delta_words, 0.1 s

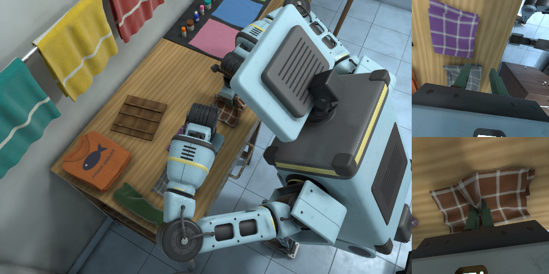R 82 994 699, 0 100 0, 48 0 88, 9. L -18 896 434, -1 100 0, 86 1 -52, 42. Base. Camera 1811, -1 88 48, 100 2 0

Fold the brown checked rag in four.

R down 2 tipaway 0 close 2 L left 1 down 1 B500500500
